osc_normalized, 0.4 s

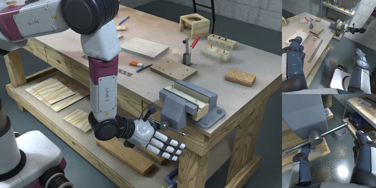R 360 -623 26, 79 -30 -54, -34 -94 1, 115, tips 0 -59 151, 23 74 147, 0 74 146, -23 74 147. L 422 100 335, 30 -88 -38, -92 -37 13, 126, tips 0 76 145, 23 -74 147, 0 -74 147, -23 -74 147. Camera -214 -1090 688, 59 59 -56, 70 -71 -1

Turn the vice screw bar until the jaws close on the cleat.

[0.008, -0.344, 0.373, 0.000, 0.000, 0.000, -1.00, 0.000, -0.073, -0.037, 0.000, 0.000, 0.000, 0.000, 0.000, 0.000, 0.000, 0.000, 0.000, 0.000, 0.000, 0.000, 0.000, 0.000, 0.000, -1.00, 0.000, 0.000, 0.000, 0.000, 0.000, 0.000, 0.000, 0.000, 0.000, 0.000, 0.000, 0.000]
